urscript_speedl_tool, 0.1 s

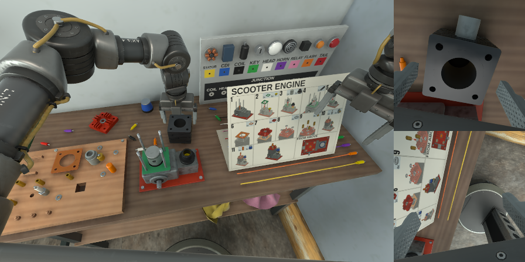R 358 342 287, 0 100 0, 62 0 -79, 110. L -67 534 466, 0 100 0, 100 0 -4, 105. Base. Camera 608, 0 79 61, 100 0 0

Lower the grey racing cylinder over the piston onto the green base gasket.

speedl(in_tool([0.000, 0.000, 0.000, 0.00, 0.00, 0.00]), a=5) # right
rq_move(0) # right
speedl(in_tool([-0.001, -0.005, 0.084, 0.01, -0.01, -0.09]), a=5) # left
rq_move(12) # left
set_base([0.000, 0.000, 0.00])
